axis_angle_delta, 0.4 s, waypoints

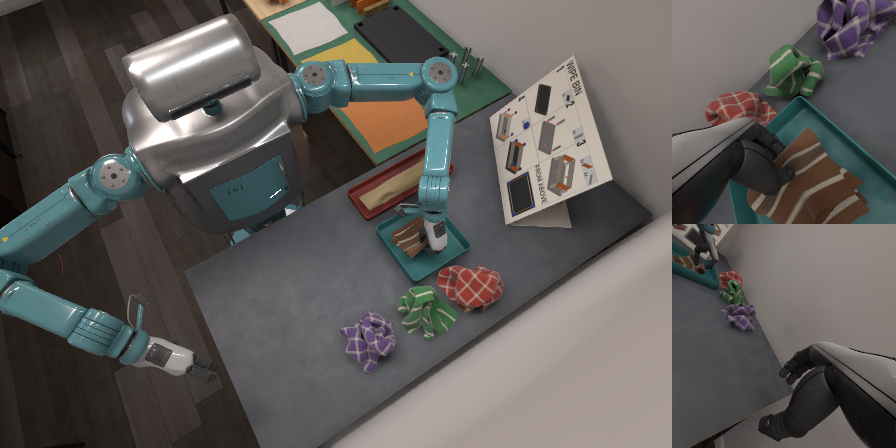R 475 -297 933, 14 10 -98, 80 57 18, 59, tips 15 10 124, 21 84 125, 4 84 125. L 468 348 806, -32 -1 -95, -95 -1 32, 0, tips 16 -45 121, 21 -60 124, 4 -59 124. Base. Camera 719 -42 1781, -40 19 -90, 52 86 -5

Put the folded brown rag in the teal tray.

right position: 0.0 0.0 0.0; gripper: 5.9; thumb: 0.0 0.0 0.0; index: 0.0 0.0 0.0; middle: 0.0 0.0 0.0
left position: 1.1 0.0 -0.5; rotation: 0.01 -1.00 0.00 0.9; thumb: 0.2 -1.5 -0.7; index: -0.1 1.3 -0.5; middle: 0.0 0.5 -0.2
base: 0.0 0.0 0.0
